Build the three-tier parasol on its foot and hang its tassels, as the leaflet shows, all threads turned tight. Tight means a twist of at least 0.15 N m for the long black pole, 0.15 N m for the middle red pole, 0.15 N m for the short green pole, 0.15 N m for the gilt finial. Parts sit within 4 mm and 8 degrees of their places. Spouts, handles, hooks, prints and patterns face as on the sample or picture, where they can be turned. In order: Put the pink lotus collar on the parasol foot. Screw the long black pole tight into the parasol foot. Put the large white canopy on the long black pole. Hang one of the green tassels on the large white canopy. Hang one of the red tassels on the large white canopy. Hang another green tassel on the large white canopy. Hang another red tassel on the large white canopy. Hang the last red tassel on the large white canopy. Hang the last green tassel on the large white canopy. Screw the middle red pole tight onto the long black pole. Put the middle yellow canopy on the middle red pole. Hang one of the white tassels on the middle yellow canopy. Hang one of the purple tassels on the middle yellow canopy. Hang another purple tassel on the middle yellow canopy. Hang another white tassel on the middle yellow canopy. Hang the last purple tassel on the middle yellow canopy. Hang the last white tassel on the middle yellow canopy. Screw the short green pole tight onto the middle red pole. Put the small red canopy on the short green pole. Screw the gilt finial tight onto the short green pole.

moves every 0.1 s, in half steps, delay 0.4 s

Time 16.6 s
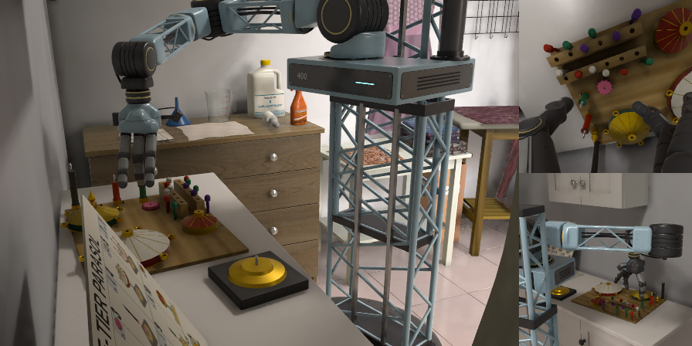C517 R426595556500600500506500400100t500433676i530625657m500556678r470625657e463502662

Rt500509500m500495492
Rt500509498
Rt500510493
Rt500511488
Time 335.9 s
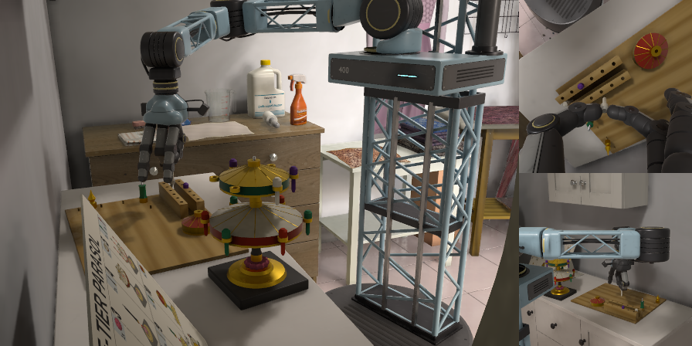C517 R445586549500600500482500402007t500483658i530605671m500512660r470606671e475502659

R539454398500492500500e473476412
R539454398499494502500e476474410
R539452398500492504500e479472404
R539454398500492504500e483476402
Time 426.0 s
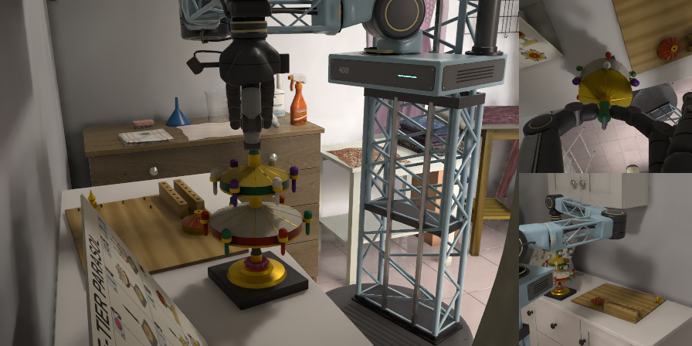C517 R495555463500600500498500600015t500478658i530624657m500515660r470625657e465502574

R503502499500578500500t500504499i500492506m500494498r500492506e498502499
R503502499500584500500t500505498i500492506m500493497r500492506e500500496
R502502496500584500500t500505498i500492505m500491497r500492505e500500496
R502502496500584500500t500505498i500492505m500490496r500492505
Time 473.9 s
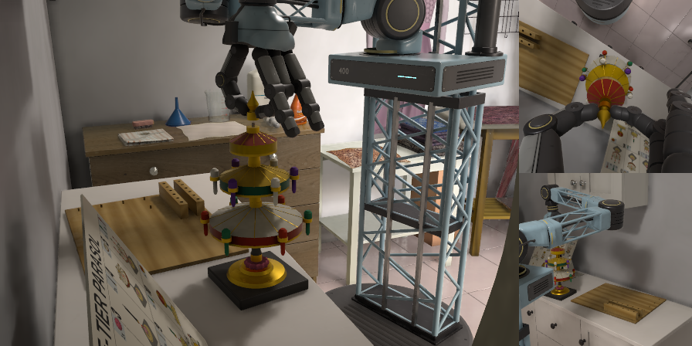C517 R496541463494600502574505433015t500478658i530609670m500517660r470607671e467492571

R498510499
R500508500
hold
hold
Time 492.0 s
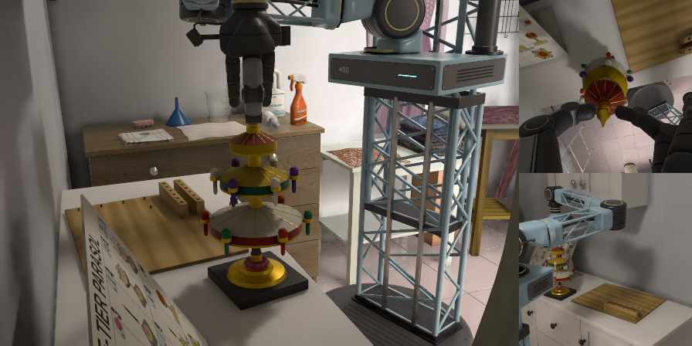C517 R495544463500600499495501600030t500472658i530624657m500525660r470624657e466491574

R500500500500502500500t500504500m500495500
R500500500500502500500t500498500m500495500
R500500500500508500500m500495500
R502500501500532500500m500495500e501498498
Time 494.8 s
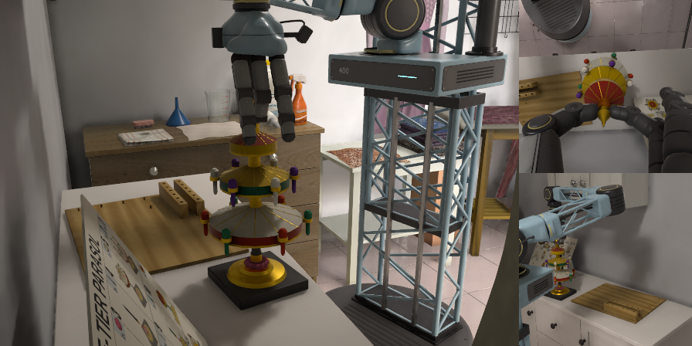C517 R496544462500600500516501401014t500478657i530600675m500515660r470599675e468476574

R496500503501586498500e505478503
R496502503501586498500e505480503
R495502504500586500500e505478503
R497502505500584500500
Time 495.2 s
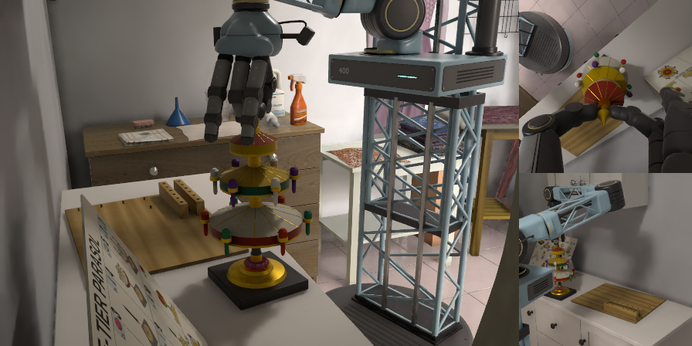C517 R495544462500600500457500410014t500478657i530600675m500515660r470599675e469471575

R497502505500584500500e507474504
R497502505501586498500
R498502504501586498500e509474505
R500502504500586500500e509474505
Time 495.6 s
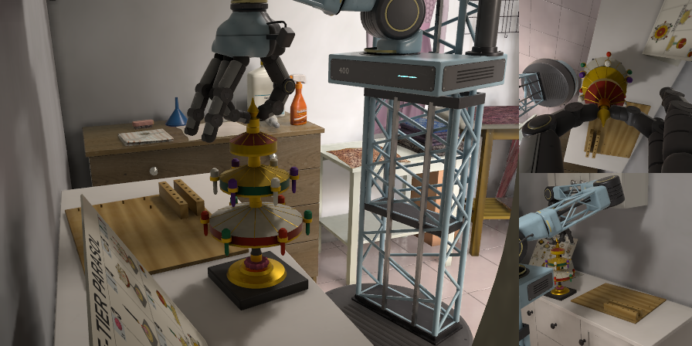C517 R495544462500600500413500450014t500478657i530600675m500515660r470599675e471466575

R500500504500586500500
R500502504500586500500e511470504
R500502504498586499500
R501502503498584499500e512470502
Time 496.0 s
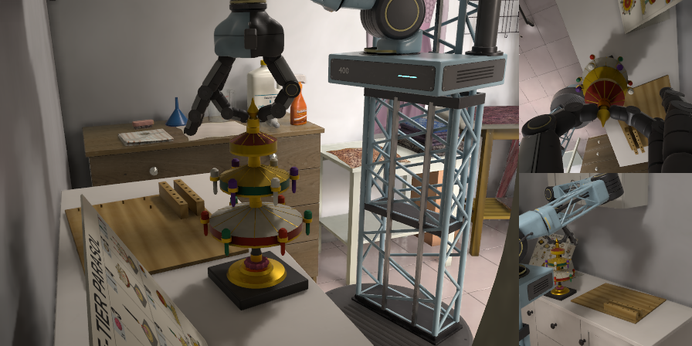C517 R495544463500600500400500508014t500478657i530600675m500515660r470599675e473460575

R501500503501580498500e512472500
R502500501501552498500
hold
hold
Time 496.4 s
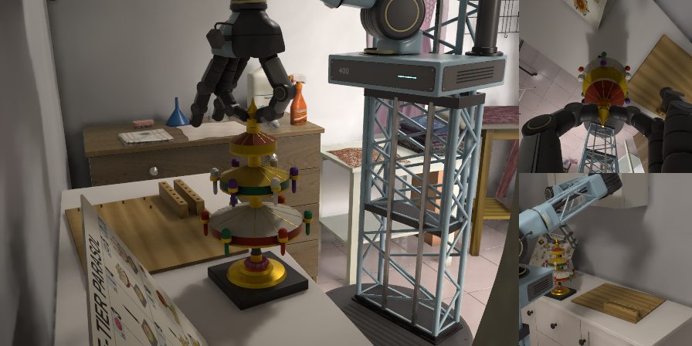C517 R495544463500600500423500564014t500477657i530600675m500515660r470599675e475454575

Rt500503499i500499500m500494496r500499500
Rt500502500i500501499m500496498r500501499
Rt500501500m500498499r500501499
R500500500500502500500t500500499i500501500m500499500r500501500
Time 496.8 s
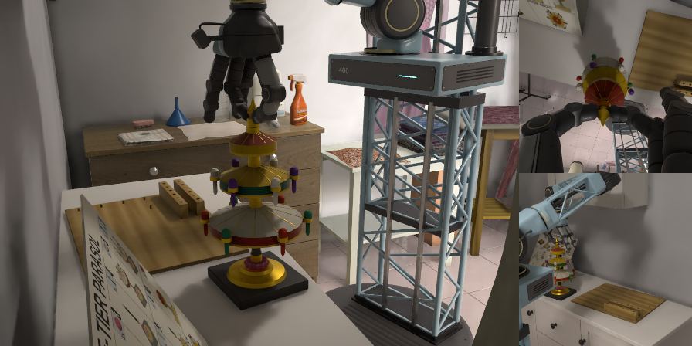C517 R495544463501600500446500584014t500477657i530600675m500515660r470599675e477450575

R500502500500500500500t500499500m500501500
R500502500499496502500
R500500500499478502500t500499500m500501500
R500500500500450500500t500498500m500502500e488524505
R500500500500428500500t500494500i500501499m500506500r500501499
R498500499500418500500t500494500i500512492m500509500r500513492e482538504
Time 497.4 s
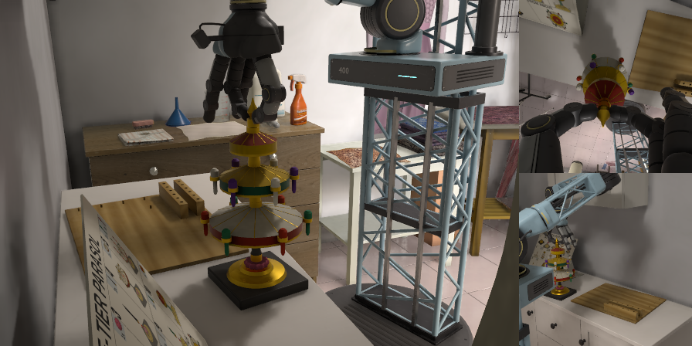C517 R495544463501600500446500584016t500476658i530600674m500516660r470600675e477450575

R500498500500414500500t500497500i500514491r500515491
R500500500500414500500i500516489r500515490e486536501
R498502499500414500500t500502500i500514490r500511492
R501500498500416500500i500510492r500505496e488534500
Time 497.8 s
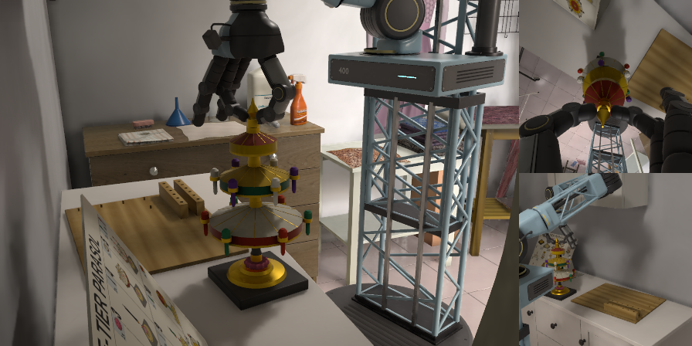C517 R495544463500600500415500552026t500472658i530603673m500521660r470603673e475455575

R501500498500416500500i500506495r500505496
R501500498500414500500i500503497r500505496e489532499
R501500498500414500500r500505495
R501500498500414500500r500504496e491528500
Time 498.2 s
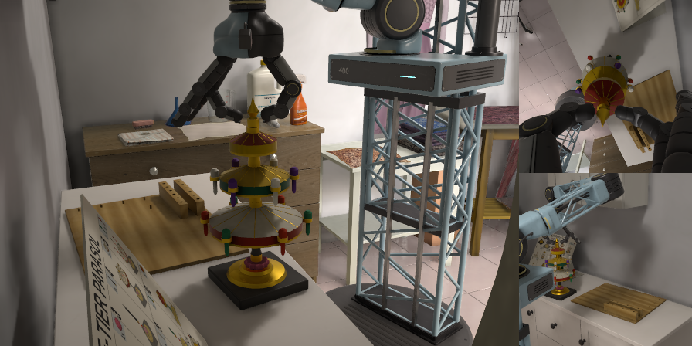C517 R495544463501600500400501501030t500472657i530620661m500525660r470617664e473460576

R501500498499416502500r500505496e492528498
R500500500500416500500
R500500500500414500500r500504497e495524497
R502500501500414500500e494526499
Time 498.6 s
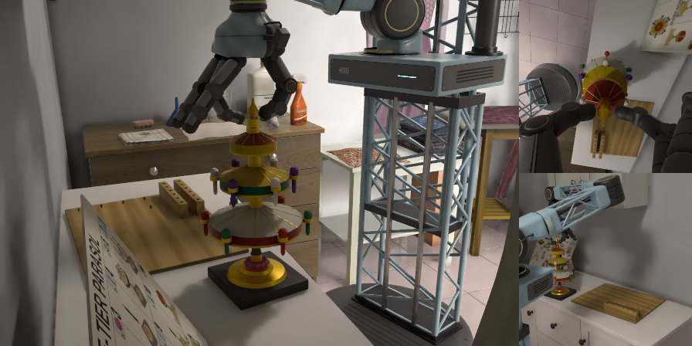C517 R495544463501600500417501444029t500473657i530624657m500525660r470621660e471466575

R503500499499414502500e494526499
R502500501499416502500
R502500501500416500500e497520494
R502500501502414501500e496522495
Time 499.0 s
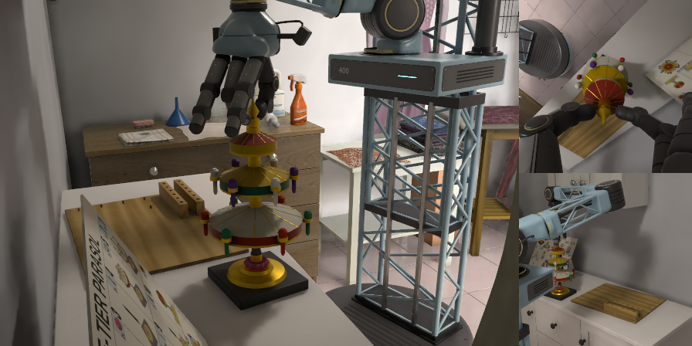C517 R495544462500600500464501407029t500473657i530624657m500525660r470626656e469471575

R501500498500414500500
R502500501499414502500e496520498
R502500501499416502500
R502500501500416500500e497520496
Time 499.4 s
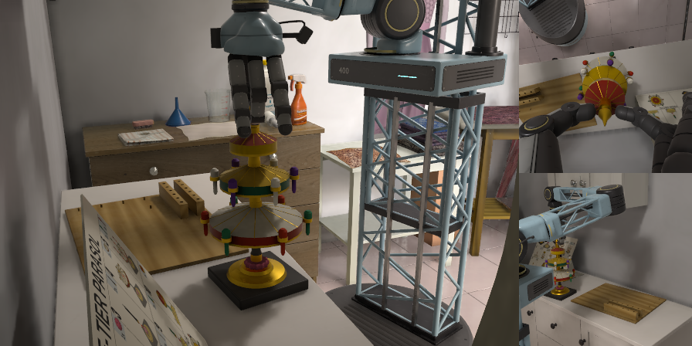C517 R495544462500600500523500403029t500473657i530624657m500525660r470624658e468475575

R502500501500414500500e496522498
R501500503500414500500
R499500502499414502500e498514499
R501500503499416502500e497516501
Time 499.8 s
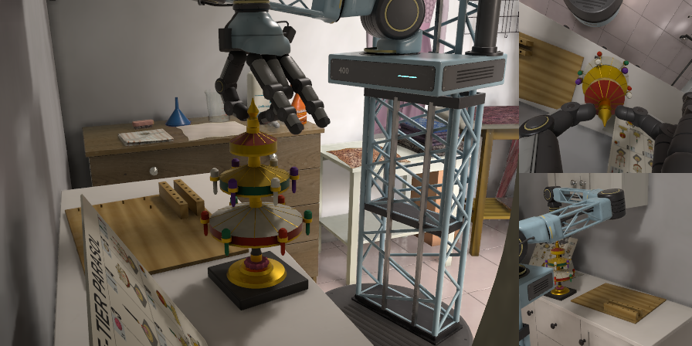C517 R495544462499600500574500433029t500473657i530624657m500525660r470624658e467480575

R502500501500416500500e497518501
R499500502502416501500e498514499
R499500502501414503500e498514499
R500500500499414502500e498514499
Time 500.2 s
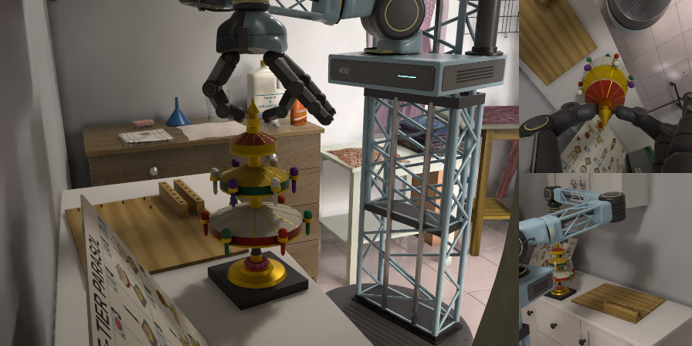C517 R496544463499600499599500488029t500473657i530624657m500525660r470624658e467483575

R499500502500414500500e498514499
R499500502500416500500e499512497
R499500502500416500500e499512497
R500500500500414500500e499514497
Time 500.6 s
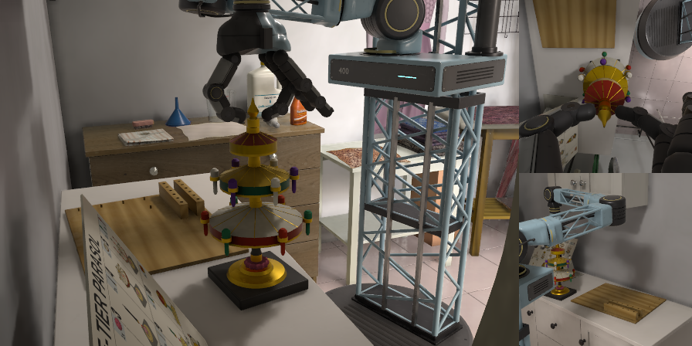C517 R496544463499600500589501546029t500473657i530624657m500525660r470624658e466486574

R499500502500414500500e499514497
R498500499499414502500
R500500500499434502500e499506502
R500500500500466500500
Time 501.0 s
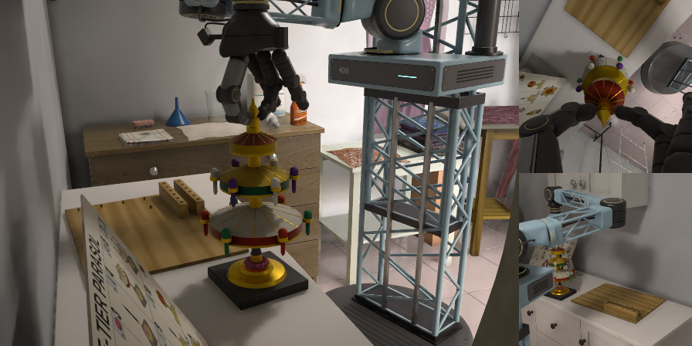C517 R495544463500600500547500588029t500473657i530624657m500525660r470624658e466489575

R500500500
R500498500500500500500
hold
Rt500501500m500498500
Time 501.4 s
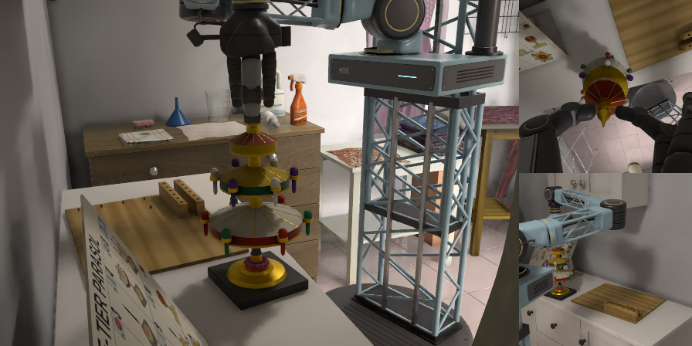C517 R495544463500600499496501600029t500473657i530624657m500525660r470624658e466491574

Rt500505500m500495500
R498500499500502500500
R500500500500504500500m500495500
Rt500503500m500495500
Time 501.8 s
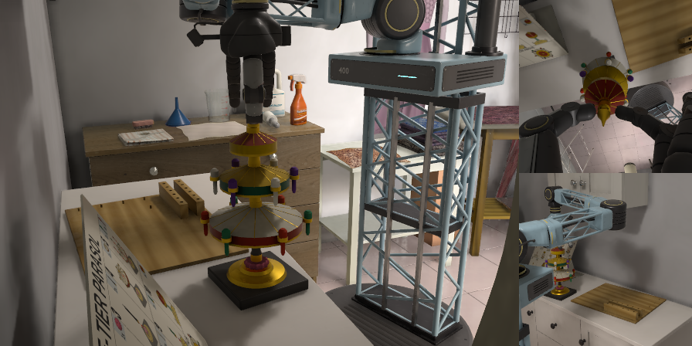C517 R495544463500600499495501600029t500473657i530624657m500525660r470624658e466491574

R500500500500502500500t500503500m500495500
R499500502500508500500t500498500m500495500
R500500500500532500500m500495500e500500500
R502500501500560500500t500501499i500499501m500498499
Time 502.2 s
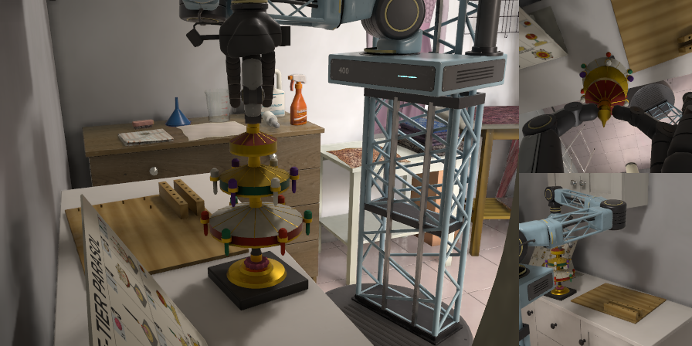C517 R495544463500600499497501600019t500477658i530624657m500520660r470624658e466491574

R503500499500578500500t500504498i500495504m500496497r500498502e501494498
R503500499500584500500i500493506r500495504
R501500498500584500500t500505499i500492506m500495498r500493506e501494498
R501500498500586500500i500492506m500494498r500493506
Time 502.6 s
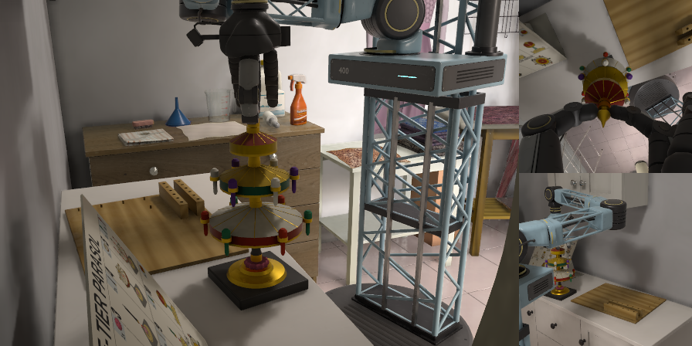C517 R495544463500600499511501599016t500476658i530624657m500515661r470624658e466491574

R501500498500586500500i500492506m500493497r500492506e502486501
R501500498500586500500t500505498i500492505m500492496r500493505e502486501
R501502498501584498500i500492505r500494504
R499500497500584500500i500492505r500493504e502488496
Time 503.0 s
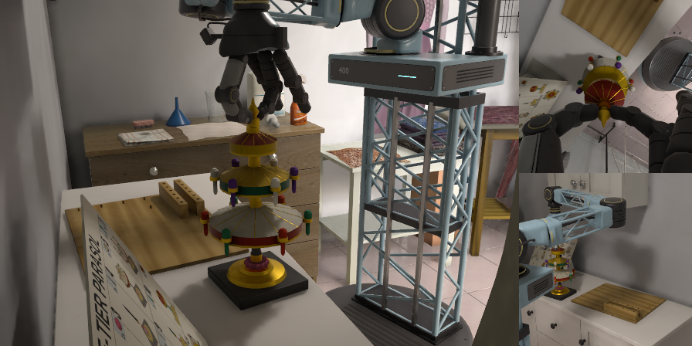C517 R495544463499600500565501576014t500478657i530617663m500516660r470619662e466489574

R499500497500586500500t500504498i500492505m500492497r500493504
R499500497500586500500i500492504r500493504e502486501
R499500497500586500500i500492504r500493504e503486499
R499502497500586500500
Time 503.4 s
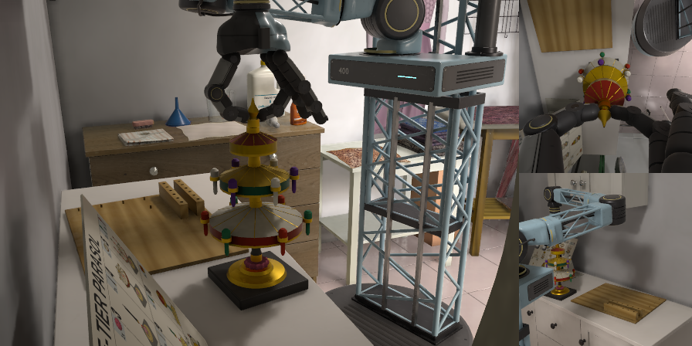C517 R496544463500600500597500526014t500479657i530607670m500516660r470610669e466486574

R497502496500586500500e503484499
R497500496500586500500i500498501r500497501
R497502496500584500500e503486499
R496502498500584500500e503488499
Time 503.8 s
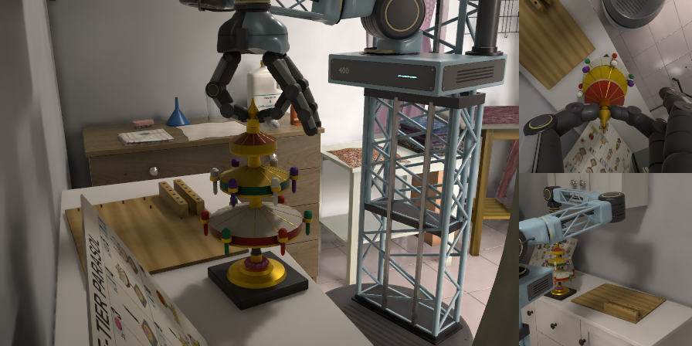C517 R496544463499600500594501466014t500479658i530597675m500516660r470601674e467483574

R496502498501586498500m500492496r500497501
R494502499501586498500e504482502
R496500500500586500500e504482502
R496500500500586500500
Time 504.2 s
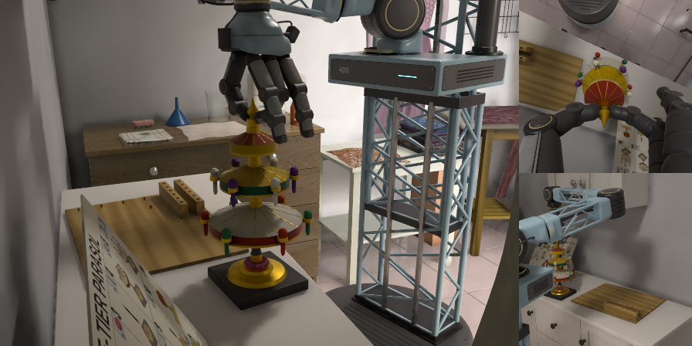C517 R496544462499600500558501419014t500479658i530595676m500516660r470597675e468479574

R496502500501586498500e504480500
R496500500501586498500e504482500
R495502502501586498500e504482500
R495502502500586500500e505478503
